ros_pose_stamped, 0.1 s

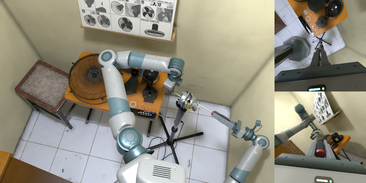R 562 179 980, -38 92 0, 64 27 -72, 29. L 440 420 987, 0 0 -100, 92 38 0, 7. Base. Camera -14 -29 2259, 21 39 -90, 85 -52 -3
right_pose: {position: {x: 0.5622, y: 0.1790, z: 0.9800}, orientation: {x: -0.591, y: -0.386, z: -0.131, w: 0.696}}
right_gripper: {position: 0.0288}
left_pose: {position: {x: 0.4400, y: 0.4196, z: 0.9874}, orientation: {x: -0.555, y: -0.832, z: 0.000, w: 0.000}}
left_gripper: {position: 0.0072}
base: {forward: 0.0000, left: 0.0000, turn_left: 0.000}

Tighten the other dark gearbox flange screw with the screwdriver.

right_pose: {position: {x: 0.5612, y: 0.1808, z: 0.9810}, orientation: {x: -0.685, y: -0.181, z: 0.095, w: 0.699}}
right_gripper: {position: 0.0191}
left_pose: {position: {x: 0.4402, y: 0.4195, z: 0.9875}, orientation: {x: -0.555, y: -0.832, z: -0.001, w: -0.001}}
left_gripper: {position: 0.0001}
